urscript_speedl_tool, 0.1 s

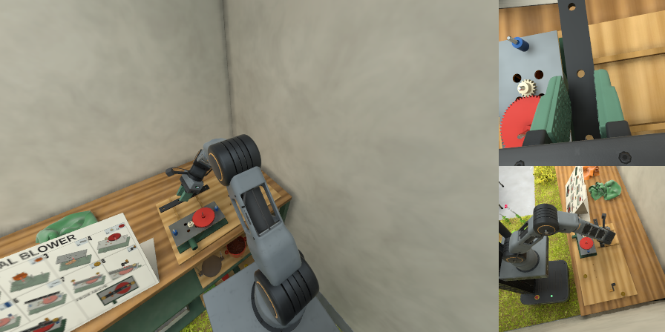R -286 581 443, -55 73 -40, -59 0 81, 25. Base. Camera 737, 0 67 74, 100 0 0

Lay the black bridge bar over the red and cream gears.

speedl(in_tool([-0.018, -0.126, 0.016, -0.01, 0.01, -0.07]), a=5)
rq_move(255)
set_base([0.000, 0.000, 0.00])
